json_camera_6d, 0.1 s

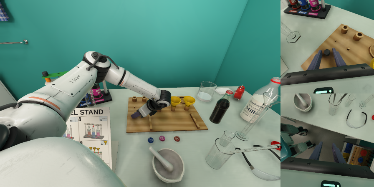R 350 276 195, -4 69 73, 98 -10 15, 42. L -24 123 709, -49 39 78, 65 -44 63, 46. Base. Head 44 35. Camera 534, 0 -82 -57
{"right": {"position": [0.350, 0.276, 0.195], "rotation": [-0.174, -0.720, 0.672, 0.984, -0.102, 0.146], "gripper": 0.042}, "left": {"position": [-0.024, 0.123, 0.709], "rotation": [-0.585, -0.810, 0.038, 0.645, -0.437, 0.627], "gripper": 0.046}, "base": [0.000, 0.000, 0.000], "head": [0.766, 0.611]}

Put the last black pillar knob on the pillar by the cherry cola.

{"right": {"position": [0.350, 0.276, 0.194], "rotation": [-0.174, -0.720, 0.672, 0.984, -0.101, 0.146], "gripper": 0.042}, "left": {"position": [-0.024, 0.122, 0.709], "rotation": [-0.586, -0.810, 0.039, 0.646, -0.437, 0.626], "gripper": 0.013}, "base": [0.000, 0.000, 0.000], "head": [0.765, 0.612]}
